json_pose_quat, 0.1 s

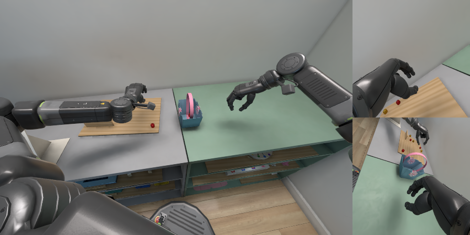R 570 -71 141, 0 0 -100, -2 100 0, 22, tips 15 28 125, 24 65 125, 6 65 125, -10 40 66, -21 39 60. L 503 388 138, 60 20 -77, -72 -29 -63, 30, tips 15 -24 124, 24 -69 126, 7 -69 125, -10 -40 66, -21 -39 59. Base. Head 22 44. Camera 94 32 509, 63 27 -73, 37 -93 -2
{"right": {"position": [0.570, -0.071, 0.141], "rotation": [0.001, -0.010, 1.000, 0.001], "gripper": 0.022, "thumb": [0.015, 0.028, 0.125], "index": [0.024, 0.065, 0.125], "middle": [0.006, 0.065, 0.125], "ring": [-0.010, 0.040, 0.066], "little": [-0.021, 0.039, 0.060]}, "left": {"position": [0.503, 0.388, 0.138], "rotation": [0.270, -0.777, 0.532, -0.202], "gripper": 0.030, "thumb": [0.015, -0.024, 0.124], "index": [0.024, -0.069, 0.126], "middle": [0.007, -0.069, 0.125], "ring": [-0.010, -0.040, 0.066], "little": [-0.021, -0.039, 0.059]}, "base": [0.000, 0.000, 0.000], "head": [0.378, 0.764]}

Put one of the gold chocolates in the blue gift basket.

{"right": {"position": [0.570, -0.072, 0.141], "thumb": [0.015, 0.029, 0.125], "ring": [-0.010, 0.040, 0.065], "little": [-0.022, 0.039, 0.059]}, "left": {"position": [0.499, 0.449, 0.129], "rotation": [0.251, -0.785, 0.545, -0.154]}}
